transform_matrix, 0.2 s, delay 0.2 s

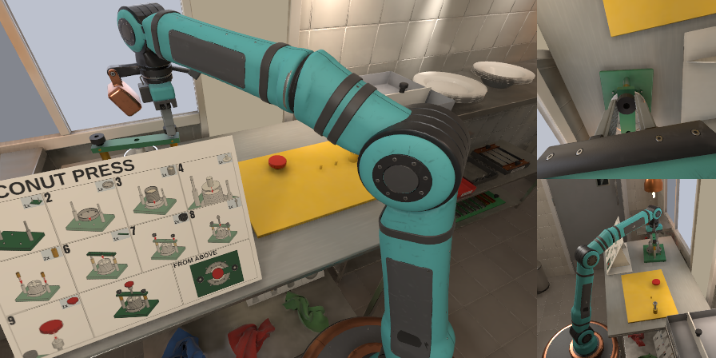R 673 384 182, 0 0 -100, -100 -4 0, 29. Base. Camera 4 398 533, 70 -30 -64, -39 -92 1
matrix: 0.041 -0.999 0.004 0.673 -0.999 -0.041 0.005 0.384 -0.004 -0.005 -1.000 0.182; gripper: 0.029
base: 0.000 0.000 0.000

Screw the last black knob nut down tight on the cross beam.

matrix: -0.813 -0.582 -0.004 0.672 -0.582 0.813 0.004 0.384 0.001 0.005 -1.000 0.182; gripper: 0.024
